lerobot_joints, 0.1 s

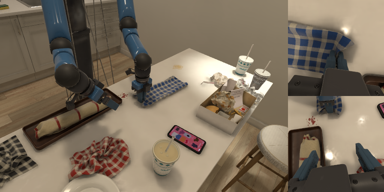R joints 24 26 80 40 -113 -101, 562 -286 1042, 7 62 -78, 100 -1 9, 94. L joints -31 37 51 -3 -88 26, 565 -68 934, 2 4 -100, -10 -99 -4, 8. Torso joints 809. Base. Camera 1043 -649 1560, -49 61 -63, 73 67 9
{"right_j1.pos": 24.1, "right_j2.pos": 26.5, "right_j3.pos": 79.6, "right_j4.pos": 40.3, "right_j5.pos": -113.2, "right_j6.pos": -101.3, "right_grip.pos": 100, "left_j1.pos": -31.4, "left_j2.pos": 36.7, "left_j3.pos": 51.4, "left_j4.pos": -2.8, "left_j5.pos": -88.2, "left_j6.pos": 25.5, "left_grip.pos": 9, "t1.pos": 808.7, "forward.pos": 0.0, "left.pos": 0.0, "turn_left.pos": 0.0}

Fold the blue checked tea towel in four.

{"right_j1.pos": 24.0, "right_j2.pos": 26.6, "right_j3.pos": 79.3, "right_j4.pos": 40.3, "right_j5.pos": -113.1, "right_j6.pos": -101.3, "right_grip.pos": 100, "left_j1.pos": -31.0, "left_j2.pos": 36.8, "left_j3.pos": 50.2, "left_j4.pos": -3.0, "left_j5.pos": -87.6, "left_j6.pos": 25.2, "left_grip.pos": 5, "t1.pos": 808.5, "forward.pos": 0.0, "left.pos": 0.2, "turn_left.pos": 0.0}
